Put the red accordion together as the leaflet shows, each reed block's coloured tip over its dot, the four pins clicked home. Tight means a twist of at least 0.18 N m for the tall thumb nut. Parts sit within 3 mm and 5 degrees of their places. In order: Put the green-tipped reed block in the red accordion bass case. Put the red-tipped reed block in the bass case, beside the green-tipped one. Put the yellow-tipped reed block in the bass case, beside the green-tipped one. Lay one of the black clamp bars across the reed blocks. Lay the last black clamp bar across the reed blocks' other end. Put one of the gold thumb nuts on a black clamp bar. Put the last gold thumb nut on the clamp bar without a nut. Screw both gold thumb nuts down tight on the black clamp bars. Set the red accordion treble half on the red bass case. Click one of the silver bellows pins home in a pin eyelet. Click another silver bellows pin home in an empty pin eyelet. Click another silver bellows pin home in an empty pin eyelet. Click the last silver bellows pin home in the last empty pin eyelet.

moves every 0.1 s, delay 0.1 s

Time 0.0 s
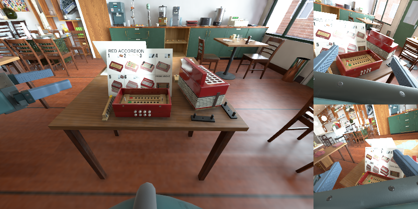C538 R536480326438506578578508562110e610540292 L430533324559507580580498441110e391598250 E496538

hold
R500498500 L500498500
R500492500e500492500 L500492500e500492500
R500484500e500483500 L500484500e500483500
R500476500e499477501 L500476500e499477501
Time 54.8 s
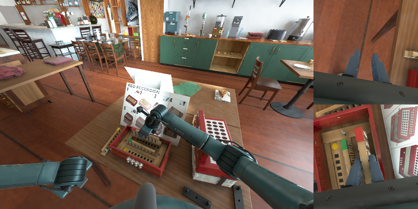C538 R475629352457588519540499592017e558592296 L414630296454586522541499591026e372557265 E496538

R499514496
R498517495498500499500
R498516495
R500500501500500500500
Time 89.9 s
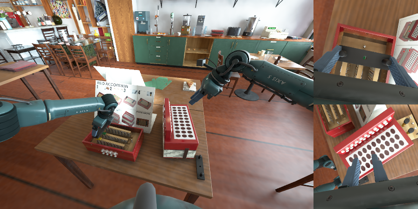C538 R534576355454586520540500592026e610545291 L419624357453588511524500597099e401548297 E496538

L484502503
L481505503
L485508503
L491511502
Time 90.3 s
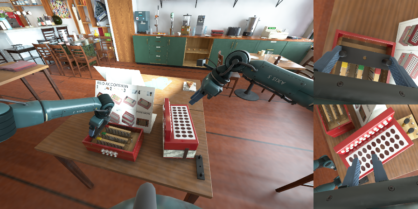C538 R534576355454586520540500592026e610545291 L412626359453588511524500597099e398549295 E496538

L497512501
L500513500e505503503
L500512500e505503503
L500507500
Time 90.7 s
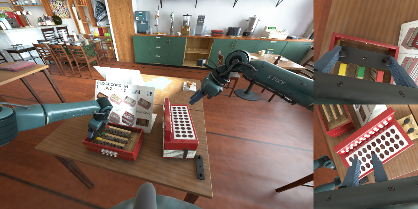C538 R534576355454586520540500592026e610545291 L411631359453587511524500597099e400550296 E496538

hold
L501502500
L500503500
L500504500
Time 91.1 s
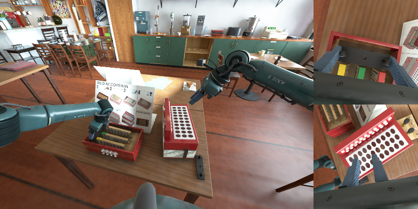C538 R534576355454586520540500592026e610545291 L411633359453588511524500597099e400551296 E496538

L500504500
hold
hold
hold
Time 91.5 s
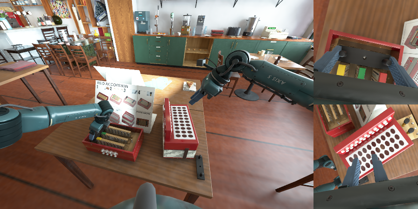C538 R534576355454586520540500592026e610545291 L411634359453588511524500597099e400552296 E496538

L500506500
L500511500
L500513500
L500511501
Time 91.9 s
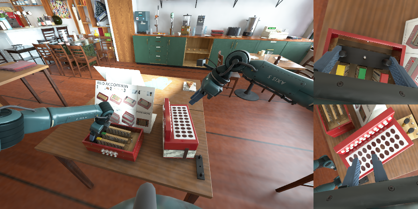C538 R534576355454586520540500592026e610545291 L411637359453588511524500597099e402554296 E496538

L500508500
hold
hold
L500500500500500500500
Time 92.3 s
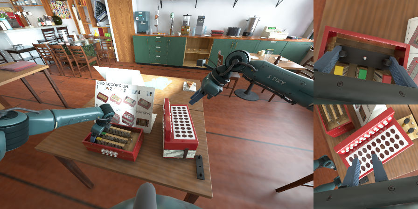C538 R534576355454586520540500592026e610545291 L411639359453587511524501597099e402555297 E496538

hold
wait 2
L499501500500500500510
L499501500500500500508
hold
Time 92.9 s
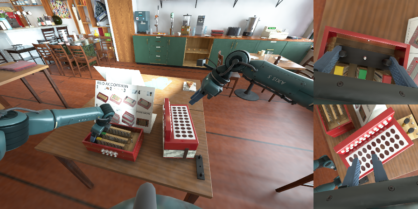C538 R534576355454586520540500592026e610545291 L411639359453587510524501597107e402555296 E496538

hold
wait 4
L501499500501500500500
hold
hold
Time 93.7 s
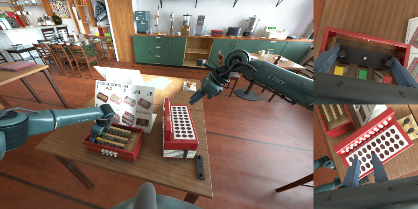C538 R534576355454586520540500592026e610545291 L411639359453587511524500597107e402555296 E496538

hold
R501502498499506499540 L500490500
R503504496498512498540 L499478499500501500500
R505506493497519496540 L494469494500503500500
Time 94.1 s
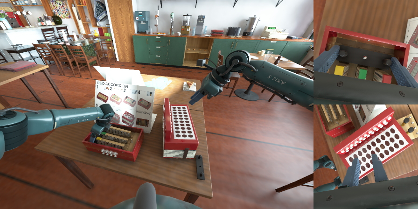C538 R534576354456587521545501589030e611545290 L411636359453587512524500597107e400552296 E496538

R507508492495524495540 L488466486499506500500
R507510490494527494540 L479471477499509500500
R508510489494528494540 L473478470500512500500
R508510488495528495540 L473487469500512500500
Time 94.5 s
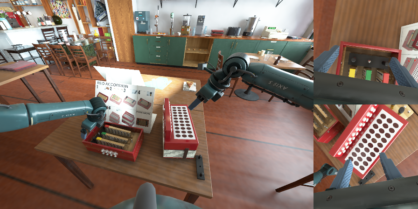C538 R537580351471592528573502568066e611544290 L404623352454587516534501594107e385544286 E496538

R508510488494528495539 L476492473499512500500
R508510488493529496500 L476496473499512500500
R507510487492529498500 L474498471500512500500
R507509486492529499500 L471504466500513500500
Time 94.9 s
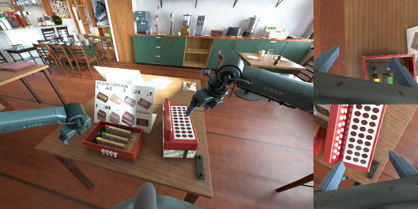C538 R541584346489595528595501532102e610544291 L394620339458587524551501586107e372541269 E496538

R507509486492529499500 L470508465500515500500e476499451
R507510486492529499500 L470514465499515500500
R506510486492528500500 L472516468500514500500
R506510486492528501500e499499501 L477516473500511500500
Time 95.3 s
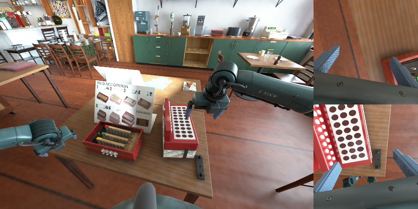C538 R544588340500598519600502490110e609545292 L381624325464587533568501573107e364542248 E496538

R506510486492529501500 L483512480500508500500
R506509487493529503500 L492506490
R505509487494528504500 L497502497
R504510486494528505500
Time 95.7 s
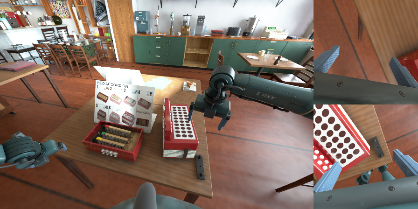C538 R546592334502600507587502450110e610545291 L375628318467587536575501566107e362542240 E496538

R504510486494529505500
R504509487494529505500
R503508487495528506500
R503509487496528506500
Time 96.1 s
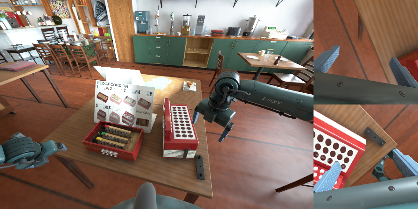C538 R548596328496600499558502419110e614548286 L375628318467587536575501567107e362542240 E496538

R503509488497529507500
R503509489497528507500
R503510489498528508500
R503513489499529508500
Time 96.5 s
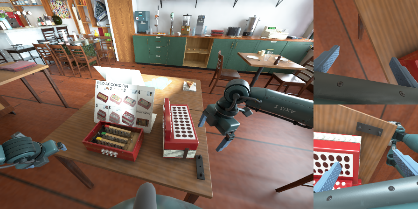C538 R549600323485599498520502402110e619549278 L375628318467587536575501567107e362542241 E496538

R503519489499527507500
R503534492499521506500
R502547495499514504500
R501553497499507502500e499511498
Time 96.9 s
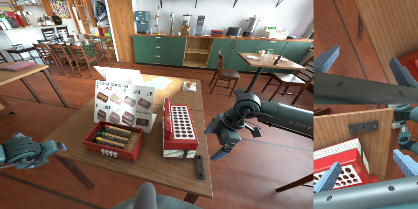C538 R550611319475597504485500401110e623552270 L375628318467587536575501567107e362542241 E496538

R500551498
R500542500
R500530500
R501516500
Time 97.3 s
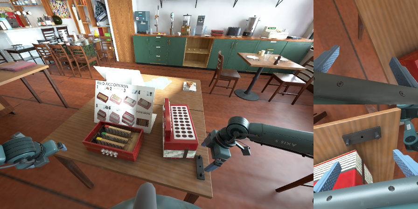C538 R550631319474597504481499402110e621557272 L375628318467587536575501567107e362542241 E496538

hold
hold
hold
hold
R500509502
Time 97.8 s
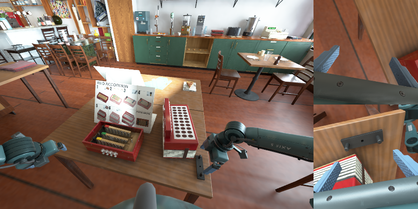C538 R550634319474597504481500402110e621557272 L375628318467587536575501567107e362542241 E496538

R500518504
R500522503500499500500
R500520501
R500513500
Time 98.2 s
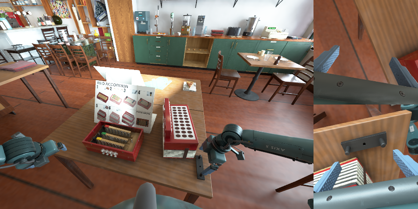C538 R550641320474597504482499402110e619561273 L375628318467587536575501567107e362542241 E496538

hold
R500500500
hold
R500501500
R500508500
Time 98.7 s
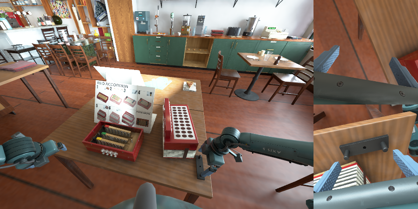C538 R550643320474597504482500402110e619561274 L375628318467587536575501567107e362542241 E496538

R500517499
R500521499
R500519500
R500511500
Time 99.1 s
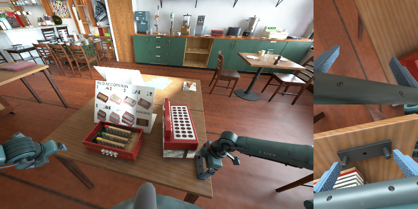C538 R550651320474597504482500402110e617565274 L375628318467587536575501567107e362542241 E496538

R500504500
hold
hold
R500500500500500500460
R500499500500500500460
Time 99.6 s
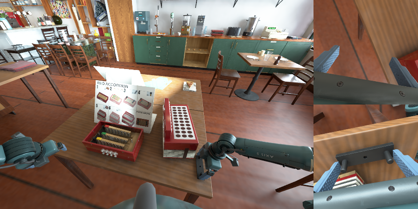C538 R550652320474597504482500402109e617565275 L375628318467587536575501567107e362542241 E496538

R500499500500500500460
R500500500500500500460
R500500500500500500490
R500500500500500500490
R500500500500500500490
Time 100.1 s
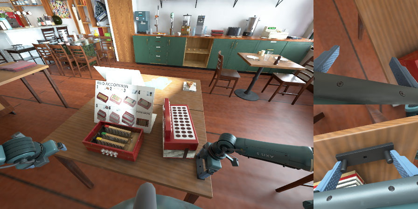C538 R550652320474597504482500402099e617565275 L375628318467587536575501567107e362542241 E496538

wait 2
R500487500e503492500
R500473500e506485499
R500458501
R500450500
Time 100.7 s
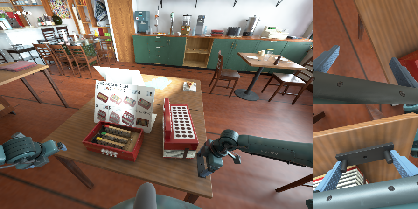C538 R551642320474597505482500402099e619560274 L375628318467587536575501567107e362542241 E496538

R499445500
R499444500500500500500
R499443500
R497444501
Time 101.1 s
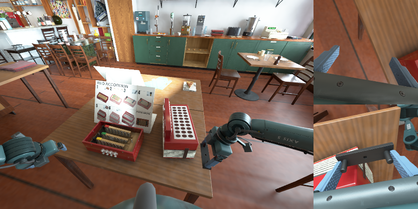C538 R550618320475597505482500402099e623552271 L375628318467587536575501567107e362542241 E496538

R488447504
R477452508500501500500
R464462512e481495535
R455472515500501500500
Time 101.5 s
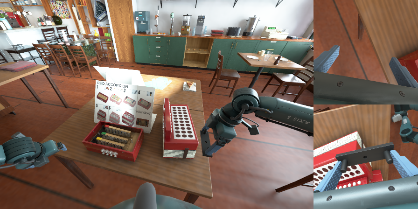C538 R541598322475597505481500402099e619549279 L375628318467587536575501567107e362542241 E496538

R450479517
R450484517500501500500
R459489513e461528532
R470494509e459557519
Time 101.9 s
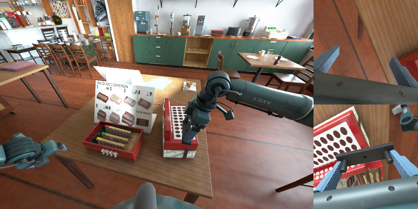C538 R521590329475597505480500402099e603553297 L375628318467587536575501567107e362542241 E496538

R479498507500501501500e459559510
R481498507500502501500e462540508
R478498507e465525509
R472499509e462517511
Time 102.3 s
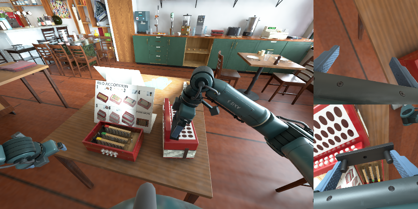C538 R512589332474596505479500402099e586572301 L375628318467587536575501567107e362542241 E496538

R466501511500501499500e459511512
R459503514e456505513
R453506516501501500500e455501512
R450510516
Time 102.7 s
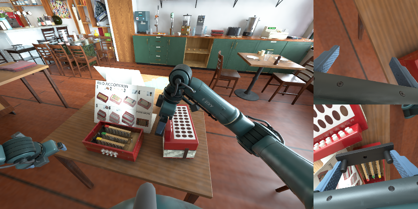C538 R495590337475597505477500403099e568575306 L375628318467587536575501567107e362542241 E496538

R450517515501501500500
R453526515
R456533513
R460538511e466509494
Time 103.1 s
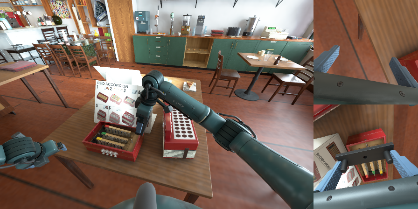C538 R475600343476597506477500403099e551574308 L375628318467587536575501567107e362542241 E496538

R462542510e466511491
R463543509
R466539509
R473532508
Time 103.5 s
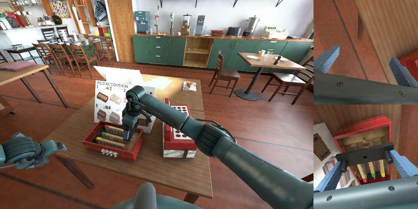C538 R459617347476597506477500403099e536577304 L375628318467587536575501567107e362542241 E496538

R481523506
R491511503
R498503501
hold
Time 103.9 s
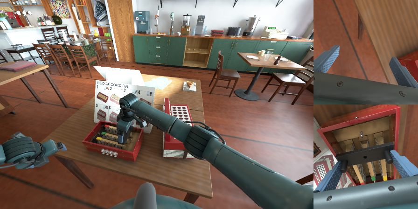C538 R454623349475597506477500403099e530576303 L375628318467587536575501567107e362542241 E496538

hold
R510502498
R518505496
R517510496
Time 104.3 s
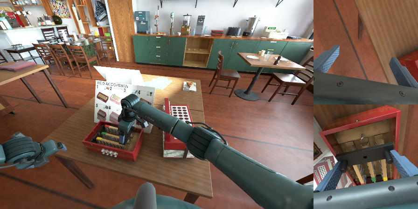C538 R458624348475597507477501403099e535579303 L375628318467587536575501567107e362542241 E496538

R509513498
R503515499
R500515500
R500510500
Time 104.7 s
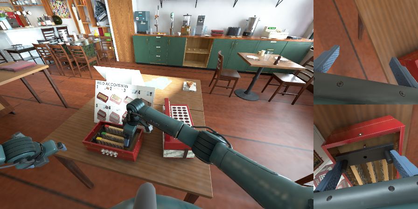C538 R460630347475597506476500403099e537581302 L375628318467587536575501567107e362542241 E496538

R500503500500499501500
R500501500
R500503500
R500504500
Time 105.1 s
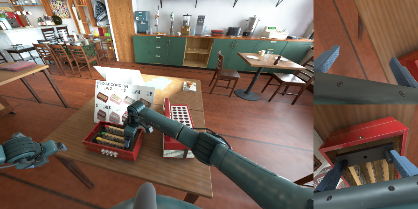C538 R460632347474596506477500403099e537582301 L375628318467587536575501567107e362542241 E496538

R500505500
hold
hold
hold
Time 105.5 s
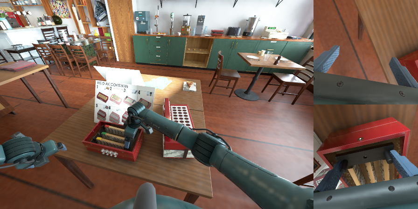C538 R460633347474596506477500403099e536582301 L375628318467587536575501567107e362542241 E496538

R500505500
R500511500
R500514500
R500512500
R500507500
